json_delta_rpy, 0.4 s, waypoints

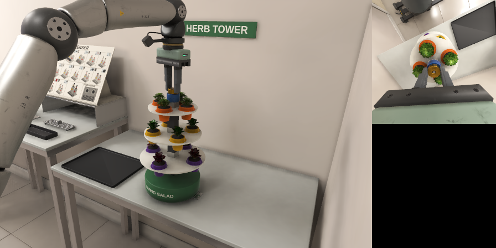R 637 -38 374, 0 0 -100, 32 95 0, 31. Base. Camera -58 -470 560, 82 45 -35, 49 -87 2

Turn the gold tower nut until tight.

{"arm": {"position": {"x": 1.3, "y": -0.5, "z": 0.0}, "rotation": {"roll": 0.6, "pitch": -0.1, "yaw": -51.8}, "grip": 0.21}, "base": {"forward": 0.0, "left": -0.2, "turn_left": 0.0}}
